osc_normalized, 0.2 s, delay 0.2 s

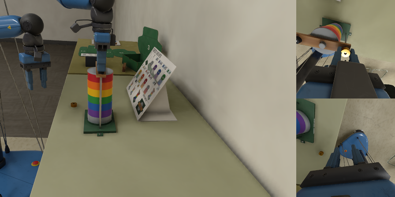R 389 -113 162, 0 0 -100, -50 -87 0, 38. L 629 -57 266, 0 0 -100, 55 -84 0, 28. Base. Camera 1046 -815 513, -27 88 -38, 94 33 9

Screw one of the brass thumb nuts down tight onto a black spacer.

[0.000, 0.000, 0.000, 0.000, 0.000, 0.000, 0.20, 0.000, 0.000, 0.000, 0.000, 0.000, -0.633, 1.00, 0.000, 0.000, 0.000]
